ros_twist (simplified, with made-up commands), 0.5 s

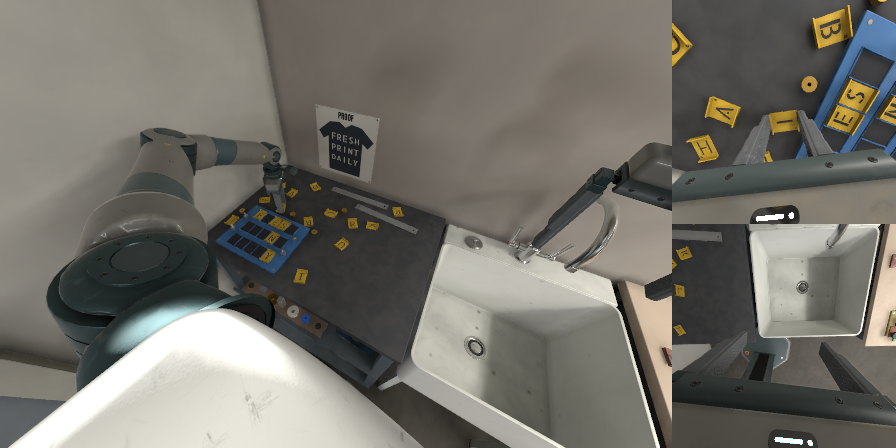R 504 -138 416, 0 0 -100, 0 -100 0, 128. L 528 695 16, 0 -1 -100, -78 -63 0, 48. Base. Head 39 48. Camera 117 52 708, 52 42 -75, 63 -78 0

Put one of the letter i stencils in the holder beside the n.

right_twist: {linear: {x: 0.000, y: 0.000, z: 0.000}, angular: {x: 0.00, y: 0.00, z: 0.00}}
right_gripper: {position: 0.128}
left_twist: {linear: {x: 0.000, y: -0.001, z: 0.042}, angular: {x: 0.00, y: 0.00, z: 0.02}}
left_gripper: {position: 0.044}
cmd_vel: {linear: {x: 0.000, y: 0.000}, angular: {z: 0.000}}
head: {pan: 0.00, tilt: 0.00}
